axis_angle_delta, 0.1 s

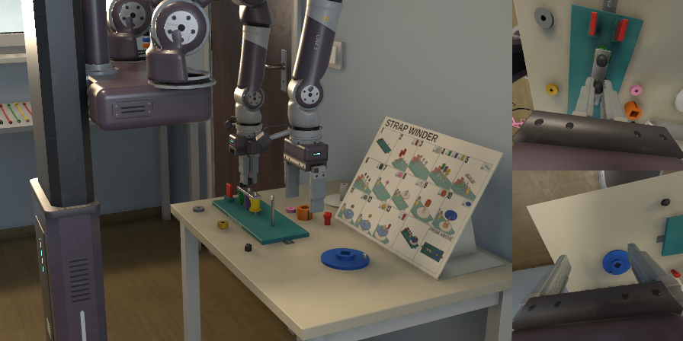R 295 -258 171, 0 0 -100, 0 100 0, 94. L 363 173 86, -1 1 -100, 100 0 -1, 15. Base. Camera -362 -1446 629, 40 87 -28, 91 -42 0

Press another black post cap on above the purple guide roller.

right position: 0.0 0.0 0.0
left position: -0.1 -0.1 0.0; gripper: 0.0
base: 0.0 0.0 0.0
